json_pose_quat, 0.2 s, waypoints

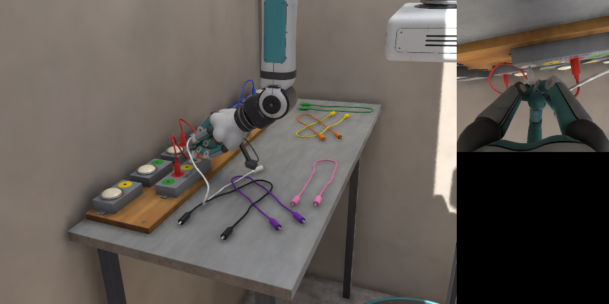R 585 217 79, 84 0 -55, 49 45 75, 18, tips 0 20 115, -3 4 131, 3 10 145, 15 -14 90, -13 1 145. Base. Camera 78 1074 473, 41 -83 -38, -91 -42 -5
{"arm": {"position": [0.585, 0.217, 0.079], "rotation": [0.407, 0.464, 0.747, 0.249], "gripper": 0.018, "thumb": [0.000, 0.020, 0.115], "index": [-0.003, 0.004, 0.131], "middle": [0.003, 0.010, 0.145], "ring": [0.015, -0.014, 0.090], "little": [-0.013, 0.001, 0.145]}, "base": [0.000, 0.000, 0.000]}

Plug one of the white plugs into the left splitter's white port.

{"arm": {"rotation": [0.405, 0.464, 0.748, 0.248], "thumb": [0.000, 0.026, 0.107], "index": [-0.015, 0.005, 0.118], "middle": [-0.003, 0.003, 0.140], "ring": [0.012, -0.017, 0.093], "little": [-0.005, 0.002, 0.141]}}
